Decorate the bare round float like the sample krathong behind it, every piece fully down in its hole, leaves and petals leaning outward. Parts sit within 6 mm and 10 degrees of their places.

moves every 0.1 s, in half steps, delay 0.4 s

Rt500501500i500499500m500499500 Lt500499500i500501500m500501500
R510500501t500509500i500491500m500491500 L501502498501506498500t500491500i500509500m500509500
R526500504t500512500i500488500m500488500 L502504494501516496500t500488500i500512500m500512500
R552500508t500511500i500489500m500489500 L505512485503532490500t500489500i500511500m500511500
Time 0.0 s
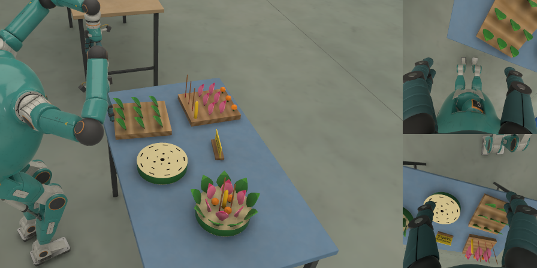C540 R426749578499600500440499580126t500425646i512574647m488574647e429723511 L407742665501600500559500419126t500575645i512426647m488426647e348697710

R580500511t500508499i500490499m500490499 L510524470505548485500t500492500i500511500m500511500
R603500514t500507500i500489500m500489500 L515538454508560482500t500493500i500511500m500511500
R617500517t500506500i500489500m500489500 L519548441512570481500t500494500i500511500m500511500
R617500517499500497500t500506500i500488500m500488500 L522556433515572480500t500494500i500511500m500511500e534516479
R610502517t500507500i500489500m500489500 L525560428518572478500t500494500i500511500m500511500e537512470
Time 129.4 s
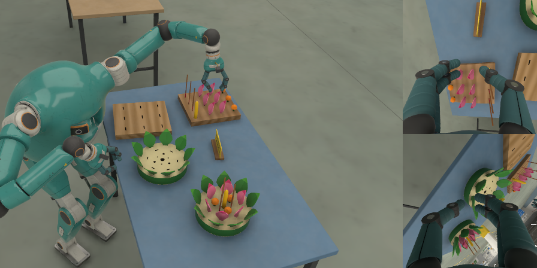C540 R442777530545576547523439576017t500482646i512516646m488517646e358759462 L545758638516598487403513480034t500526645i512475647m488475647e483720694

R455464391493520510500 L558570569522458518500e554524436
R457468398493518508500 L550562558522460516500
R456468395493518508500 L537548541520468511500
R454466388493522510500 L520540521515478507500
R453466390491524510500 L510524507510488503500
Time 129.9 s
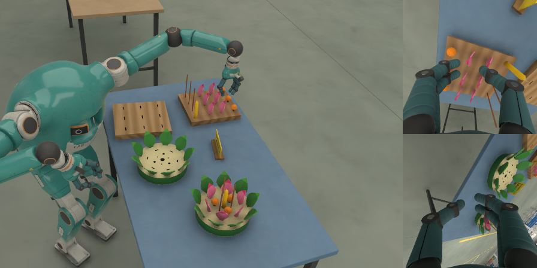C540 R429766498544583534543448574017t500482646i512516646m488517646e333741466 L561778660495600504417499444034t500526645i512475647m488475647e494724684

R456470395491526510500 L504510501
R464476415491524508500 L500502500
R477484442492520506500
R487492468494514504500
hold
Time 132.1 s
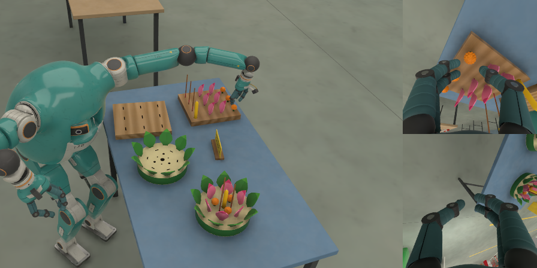C540 R412753455540591509571463560017t500482646i512516646m488517646e327738469 L572792665483597516435501424034t500526645i512475647m488475647e507733663

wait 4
L502500501
hold
L500500500
hold
hold
L500512500
L498526499
L498534499
L499536502t500496500i500505500m500504500
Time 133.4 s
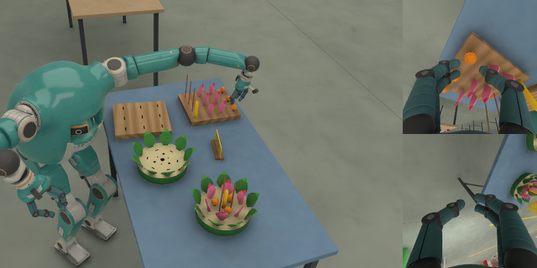C540 R412753455540591509571463560017t500482646i512516646m488517646e327738469 L572792665483597516435501424034t500526645i512475647m488475647e508733662

L500530500t500489500i500511500m500511500
L501520498t500497499i500503499m500503499
L501512498t500498500i500503500m500502500
L500506500t500499500i500502500m500501500
L500504500t500495499i500505499m500504499
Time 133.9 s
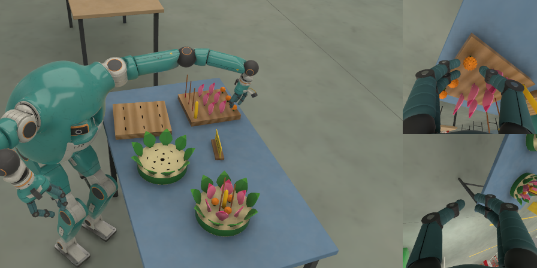C540 R412753455540591509571463560017t500482646i512516646m488517646e327738469 L572798665483597516435501424033t500525645i512475647m488475647e508736663

Lt500495499
hold
hold
L500484500
L500466500
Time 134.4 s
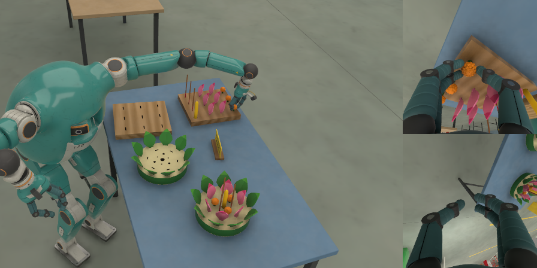C540 R412753455540591509571463560017t500482646i512516646m488517646e327738469 L572801665483597516435501424022t500520645i512482647m488481647e508737663

L500444500
L496428499500496500500
L483414486499484497500
L468412469499470496500
L449428450499462496500
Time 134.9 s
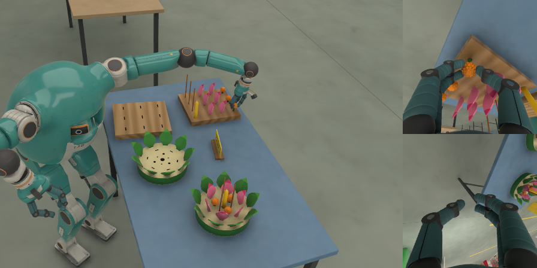C540 R412753455540591509571463560017t500482646i512516646m488517646e327738469 L572798665483597516435501424019t500518645i512483646m488482646e508736663

L434448430499458496500
L421466420499456496500
L415478412497456497500
L412488408497458497500
L412494408496460499500e483486520
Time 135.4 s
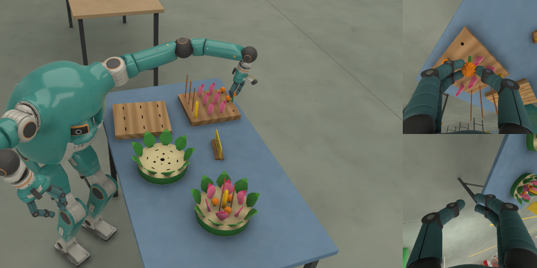C540 R412753455540591509571463560017t500482646i512516646m488517646e327738469 L565777658484598512451502413019t500518645i512483646m488482646e503726670

L413498407497460501500
L414502407497462501500
L413506407497462501500
L413508407496462501500
L413508407496462501500
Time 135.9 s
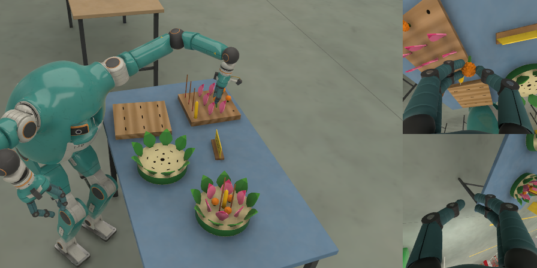C540 R412753455540591509571463560017t500482646i512516646m488517646e327738469 L546772637486599505484503401019t500518645i512483646m488482646e496722681

L414510409497462501500
L414512409497462503500e519490460
L416514410497462503500
L416516410497460503500
L414518409497458503500
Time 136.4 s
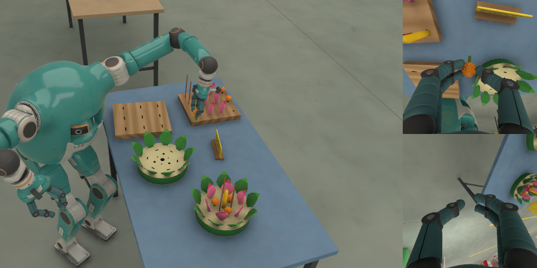C540 R412753455540591509571463560017t500482646i512516646m488517646e327738469 L520773609487599497523500403019t500518645i512483646m488482646e497721678

L416522410496456505500
L419526413496454505500e521492423
L428536424496452507500
L440542439496454507500
L466544464496468505500
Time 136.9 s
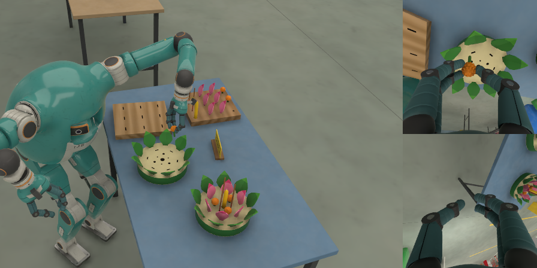C540 R412753455540591509571463560017t500482646i512516646m488517646e327737469 L497777583488599490556498417019t500518645i512483646m488482646e504719664

L488540486497484501500
L499524497
L500510500
hold
hold
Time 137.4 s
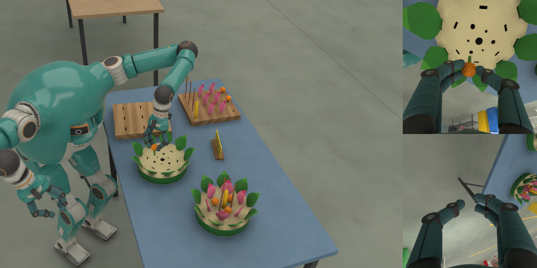C540 R412753455540591509571463560017t500482646i512516646m488517646e327737469 L480786564488598481583499444019t500518645i512483646m488482646e508720646

hold
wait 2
L503504499
L505512497
L503516497
L501516498
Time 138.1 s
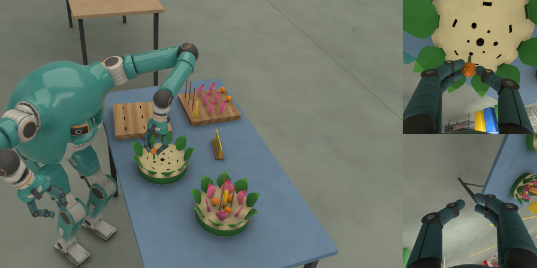C540 R412753455540591509571463560017t500482646i512516646m488517646e327738469 L480790564489597481584499446019t500518645i512483646m488482646e509721645

L500514500
L500514500
hold
hold
hold
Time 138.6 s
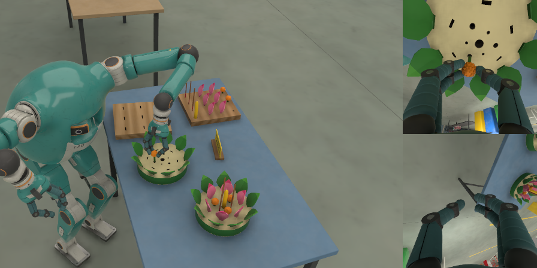C540 R412753455540591509571463560017t500482646i512516646m488517646e327738469 L480793563489597481584499446019t500518645i512483646m488482646e509723645

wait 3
L500508500
L500514500
L499520502
L501524503i500502500m500502500
L502518501t500499500i500501500m500501500
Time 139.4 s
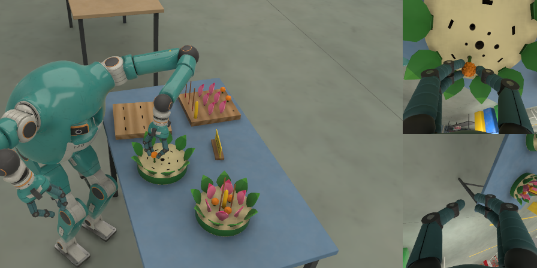C540 R412753455540591509571463560017t500482646i512516646m488517646e327738469 L480794563489597481584499446019t500518645i512483646m488482646e510724644

L500508500t500501500i500499500m500499500
L500502500t500502500i500498500m500498500
Lt500504500i500496500m500496500
Lt500505500i500495500m500495500
Lt500505500i500494500
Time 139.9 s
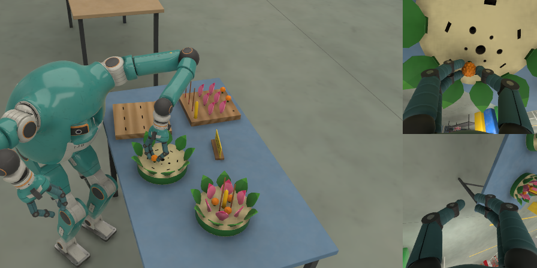C540 R412753455540591509571463560017t500482646i512516646m488517646e327738469 L480799564489597481584499446019t500518645i512483647m488482646e510726644

Lt500504500m500497500
hold
hold
L500486500
L500468500e495482503
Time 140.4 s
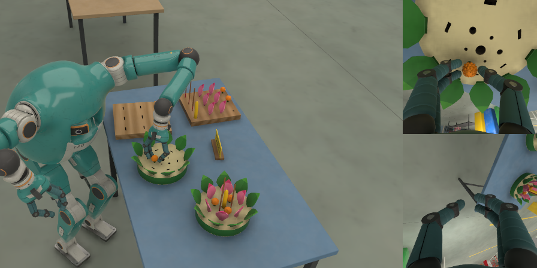C540 R412753455540591509571463560017t500482646i512516646m488517646e327738469 L480799564489597481584499446029t500524645i512478647m488477646e510726644

L503446505500498500500e491470514
L508432513500496500500e489466528
L527434540500494500500
L547448570500492500500
L560466593501490503500
L566478601501490503500
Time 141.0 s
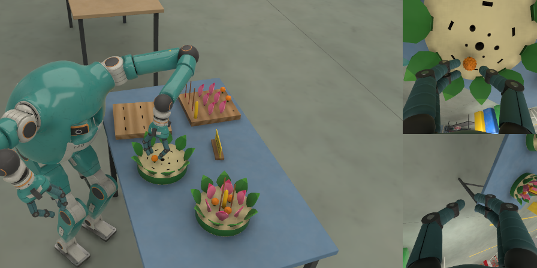C540 R412753455540591509571463560017t500482646i512516646m488517646e327738469 L480795564489597481584499446033t500526645i512475647m488475646e509723645

L569486606502490501500
L571490605500492500500
L571494605500492500500
L571496607503492499500
L571498605503492499500
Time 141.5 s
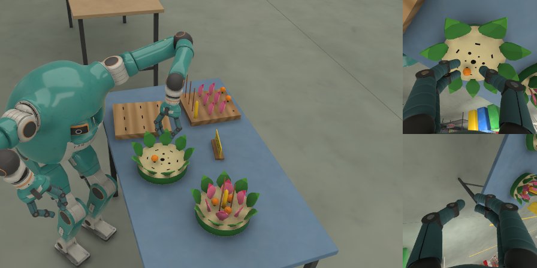C540 R412753455541591509571462560017t500482646i512516646m488517646e327738469 L491781581490597480588499453034t500526645i512475647m488475646e501720670

L571498605500492500500e450506549
L571500605500492500500e457510541
L571500605501494498500e465506531
L571502605503494499500e474506523
L571504605503492499500
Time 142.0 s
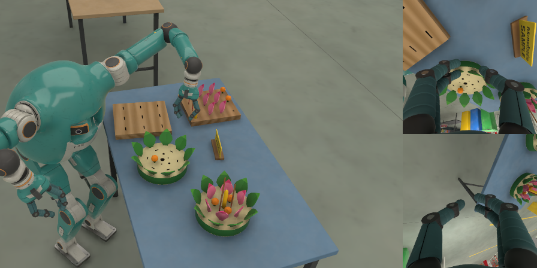C540 R412753455541591509571462560017t500482646i512516646m488517646e327738469 L512778613491598480592500460034t500526645i512475647m488475646e486721693

L571506605500492500500
L572508608500492500500
L571508605501492498500
L572510603503492499500
L571514605503490499500
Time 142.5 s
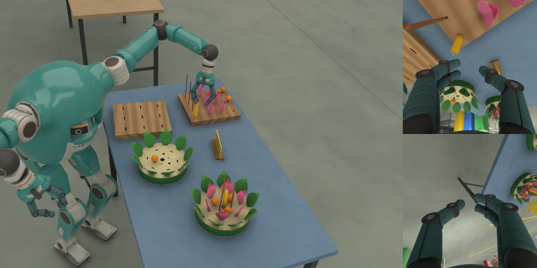C540 R412753455541591509571463560017t500482646i512516646m488517646e327738469 L531779642493598479594500467034t500526645i512475647m488475646e477723701

L572518603501490498500
L566524595501490498500
L556532579503490499500
L536538552503492499500
L518540523
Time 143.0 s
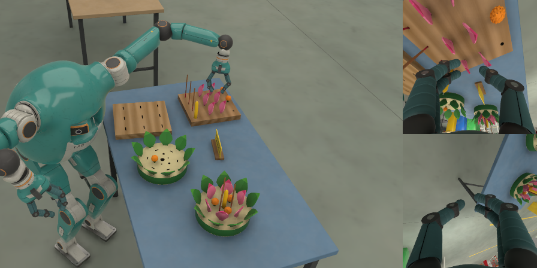C540 R412753455540591509571463560017t500482646i512516646m488517646e327738469 L550781672494598479597501475034t500526645i512475647m488475646e480722698

L506528506
hold
hold
hold
L500500500
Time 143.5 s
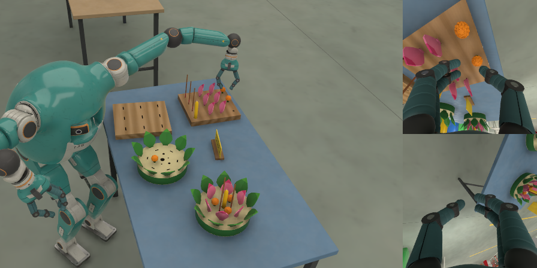C540 R412753455540591509571463560017t500482646i512516646m488517646e327738469 L562790690495598479598501481034t500526645i512475647m488475646e491726689

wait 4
L508498488
L516496476
L517502474
L512508481
L507508490
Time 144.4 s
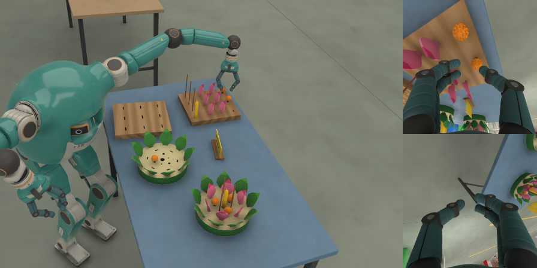C540 R412753455540591509571463560017t500482646i512516646m488517646e327738469 L562791690496598479598500482034t500526645i512475647m488475646e491726689

hold
hold
hold
hold
hold
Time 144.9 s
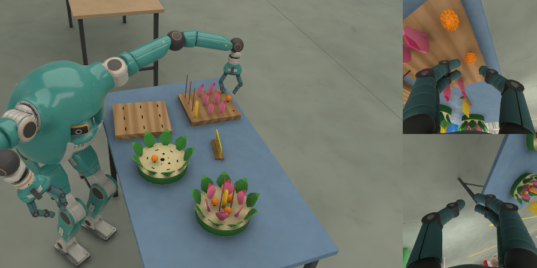C540 R412753455540591509571463560017t500482646i512516646m488517646e327738469 L565792685496598479598500482034t500526645i512475647m488475646e494728685

hold
L500512500
L500524500
L500534500
L500536500t500496500i500504500m500504500
L500530500t500489500i500511500m500511500
L500520500t500497499i500503499m500502499
L500510500t500498500i500503500m500502500
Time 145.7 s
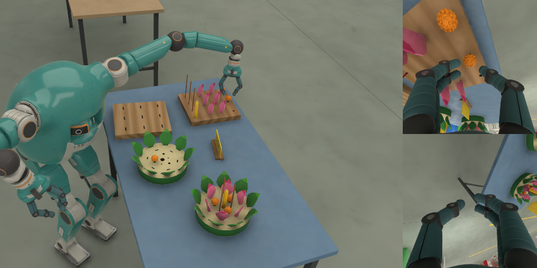C540 R412753455540591509571463560017t500482646i512516646m488517646e327738469 L565795685496598479598500481034t500526645i512475647m488475646e494728685

L500506500t500499500i500501500
Lt500495499i500504499m500504500
L500502500t500495499i500504499
hold
hold
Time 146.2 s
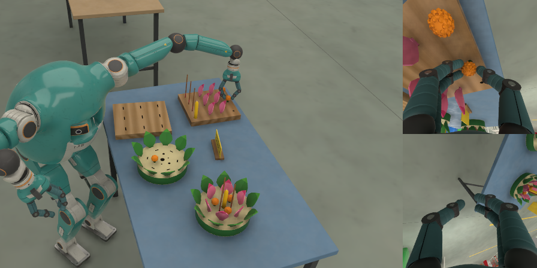C540 R412753455540591509571463560017t500482646i512516646m488517646e327738469 L565801685496598479598500481023t500520645i512481646m488480646e495730685

L500484500
L500464500
L499442497500502500500
L496426492500506500500
L483420469501518498500
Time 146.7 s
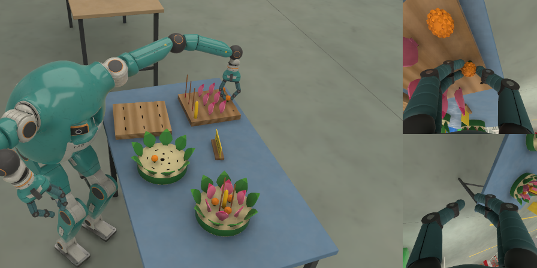C540 R412753455540591509571463560017t500482646i512516646m488517646e327738469 L565802685496598479598500481019t500518645i512482646m488482646e495730685

L467422441503530497500
L449436416503538497500
L440454401503538499500
L436468393503536499500
L435474389502534501500
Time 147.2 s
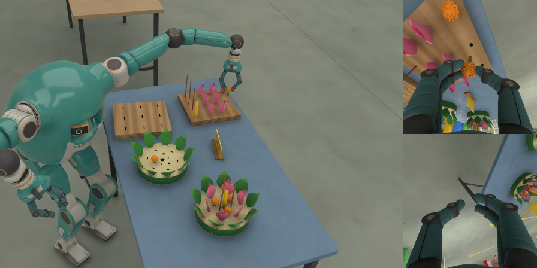C540 R412753455540591509571463560017t500482646i512516646m488517646e327738469 L563784680495598480596499472019t500518645i512483646m488482647e492726687

L435480389502534501500
L434486386502534501500
L433490388499532502500
L433490388499530502500
L435492389499530502500
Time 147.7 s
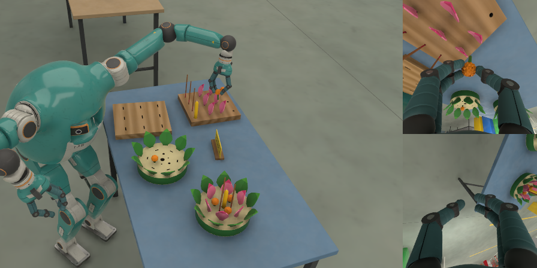C540 R412753455540591509571463560017t500482646i512516646m488517646e327737469 L549773655492599485583499445019t500518645i512483646m488482647e485722693

L435494389499530502500m500504499e536494453
L435496389499530502500e539490443
L435498389499532502500e543492432
L435504389499532502500e543496426
L435506389499532502500e542496417
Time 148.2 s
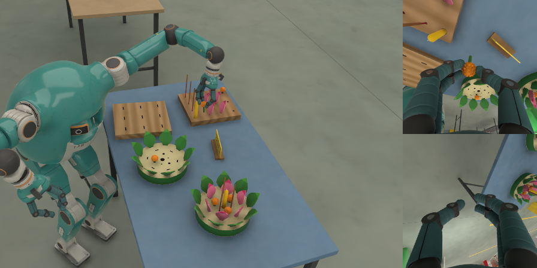C540 R412753455540591509571463560017t500482646i512516646m488517646e327737469 L529770621487599490561500421019t500518645i512483646m488482647e491721687

L435508389499532504500e539496405
L435514389499534504500e533494397
L438526392497536503500
L441538397497538503500
L454556420497536503500
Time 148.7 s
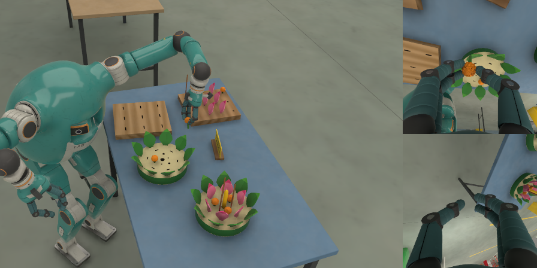C540 R412753455540591509571463560017t500482646i512516646m488517646e327737469 L512771591484599495534501406018t500518645i512483646m488482646e502719668

L470570448497530503500
L487564475497516503500
L498546493497506501500
L500524500
L499508502
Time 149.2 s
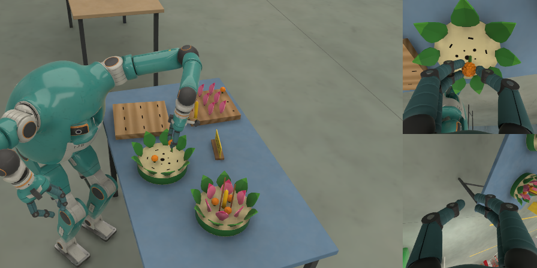C540 R412753455540591509571463560017t500482646i512516646m488517646e327737469 L497781564480598500501500400018t500518645i512483646m488482646e509722641

L500500500500500500500
hold
L500500500
hold
hold
hold
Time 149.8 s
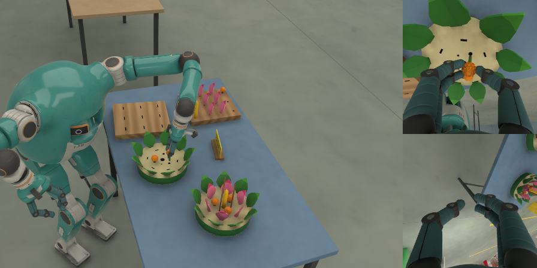C540 R412753455540591509571463560017t500482646i512516646m488517646e327738469 L496790563479598500496499400018t500518645i512483646m488482646e511727637

L500506500
L497512501
L497514501
L500514500
L500516500
L500516500
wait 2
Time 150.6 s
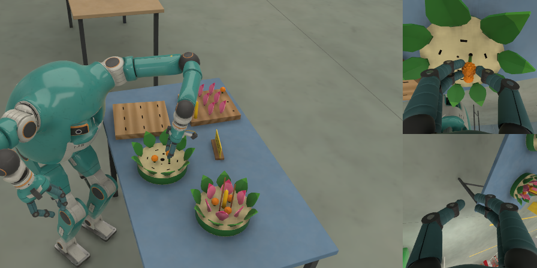C540 R412753455540591509571463560017t500482646i512516646m488517646e327738469 L496792563479598500496499400018t500518645i512483646m488482646e511728637

hold
hold
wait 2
L501506498e499494497
L501514498
L501520498
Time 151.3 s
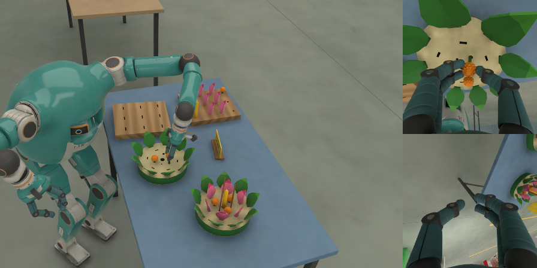C540 R412753455540591509571463560017t500482646i512516646m488517646e327738469 L496795563479598500496499400018t500518645i512483646m488482646e511729637

L503522499i500501500m500503499
L503516499t500499500m500501500
Lt500501500i500499500m500499500
L500502500t500502500i500498500m500498500
Lt500504500i500496500m500496500
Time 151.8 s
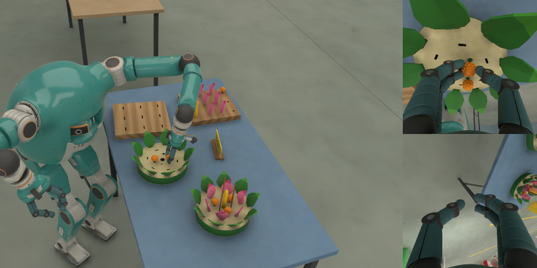C540 R412753455540591509571463560017t500482646i512516646m488517646e327738469 L496798562479598500496499400018t500518645i512483646m488482646e511729636

Lt500505500i500495500m500495500
Lt500505500i500495500m500495500
Lt500504500i500496500
Lm500498500
L500488500
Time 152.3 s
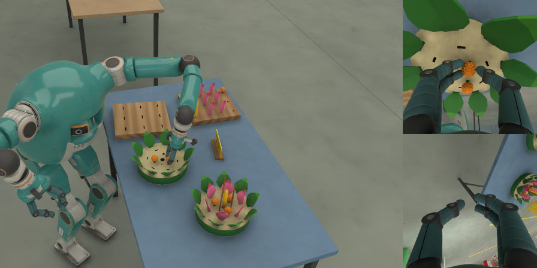C540 R412753455540591509571463560017t500482646i512516646m488517646e327738469 L496799562479598500496499400024t500521645i512480646m488480647e511730636

L500470500
L503450505500502500500
L505434512500504500500
L515438538500510500500
L528450568500514500500
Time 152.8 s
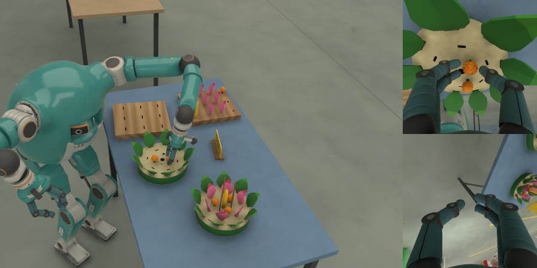C540 R412753455540591509571463560017t500482646i512516646m488517646e327738469 L496797562479598500496499400033t500526645i512475647m488476647e511730636

L539468593502516501500
L546478605503516499500e481486591
L546488612501514498500e473486596
L546492612500514500500
L548496612502514501500
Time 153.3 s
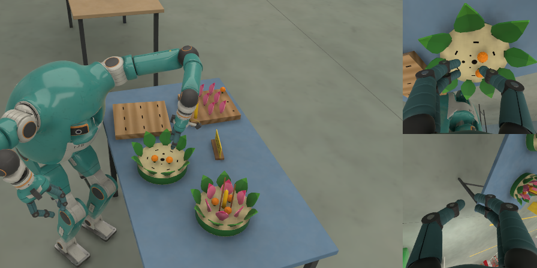C540 R412753455540591509571462560017t500482646i512516646m488517646e327738469 L500783573479598501488499401033t500526645i512475647m488475647e510724645

L550498613502514501500
L548500610500512500500
L548502612500512500500
L546502612503512499500
L548502610503512499500
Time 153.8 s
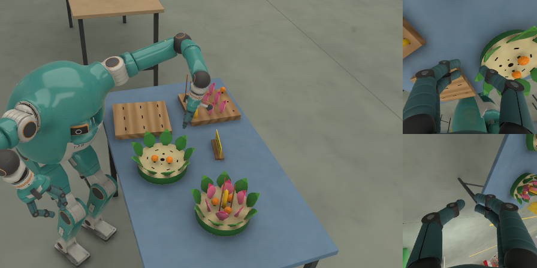C540 R412753455541591509571462560017t500482646i512516646m488517646e327738469 L512780601480598505476499403033t500526645i512475647m488475647e502722670

L548504610502512501500
L548506610500512500500
L548506612501514498500
L548506610503514499500
L548506610502512501500
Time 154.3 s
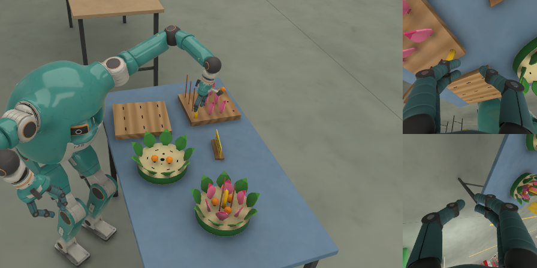C540 R412753455541591509571462560017t500482646i512516646m488517646e327738469 L526780635480598508464500407033t500526645i512475647m488475647e491722687

L548508610500512500500
L548510612501514498500
L548510610503514499500
L548512610502514501500
L548514610502516501500
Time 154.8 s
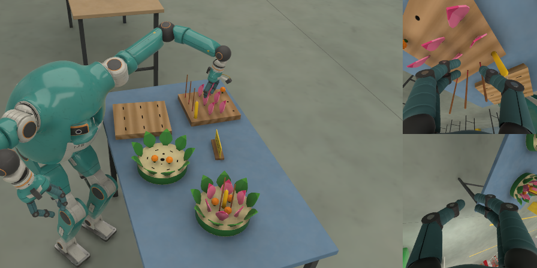C540 R412753455540591509571463560017t500482646i512516646m488517646e327738469 L538782666480598510454500411033t500526645i512475647m488475647e484721694

L545518603503518499500
L540522591503518499500
L528528562502514501500
L515530530502510501500
L508522509
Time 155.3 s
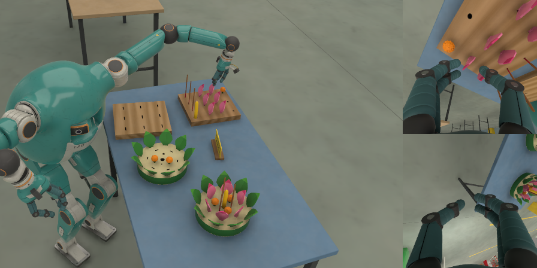C540 R412753455540591509571463560017t500482646i512516646m488517646e327738469 L551785697481597514442500418033t500526645i512475647m488475647e486723693

hold
hold
hold
hold
hold
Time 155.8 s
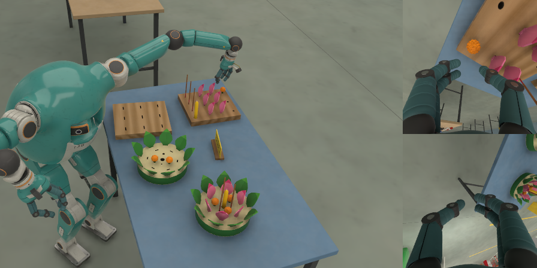C540 R412753455540591509571463560017t500482646i512516646m488517646e327738469 L555791709482597516435501424033t500526645i512475647m488475647e492728688

hold
hold
L508498488
L518496476
L521500473
L515508480
L507508490
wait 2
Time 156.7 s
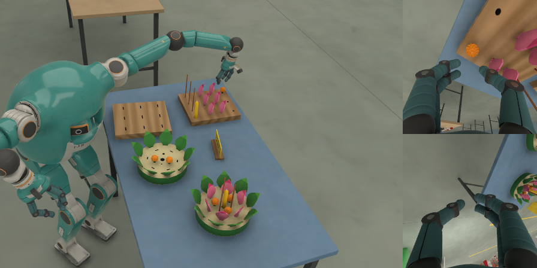C540 R412753455540591509571463560017t500482646i512516646m488517646e327738469 L557790706482597516435501424033t500526645i512475647m488475647e494729686

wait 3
L500512500
L500524500
L500534500
L500538500t500496500i500504500m500504500
L500530500t500489500i500511500m500511500
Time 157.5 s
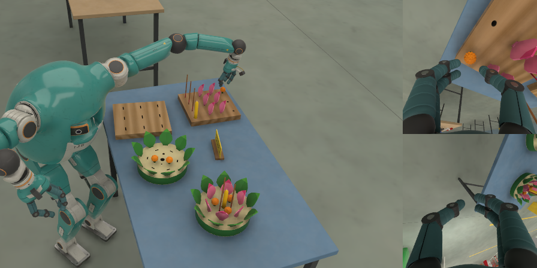C540 R412753455540591509571463560017t500482646i512516646m488517646e327738469 L559791703482597516435501424033t500526645i512475647m488475647e496730684

L500520500t500497499i500502499m500503499
L500510500t500498500i500502500m500503500
L501506498t500499500i500501500m500501500
Lt500495499i500504499m500504499
L500504500t500495499i500505499
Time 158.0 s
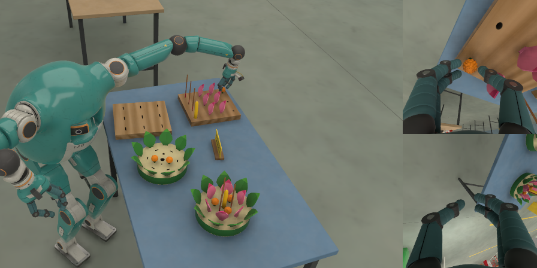C540 R412753455540591509571463560017t500482646i512516646m488517646e327738469 L559800703482597517435501424026t500522645i512479647m488479647e497733684

Lt500497499i500503499m500503499
Li500502500
Lt500497499
hold
L500498500
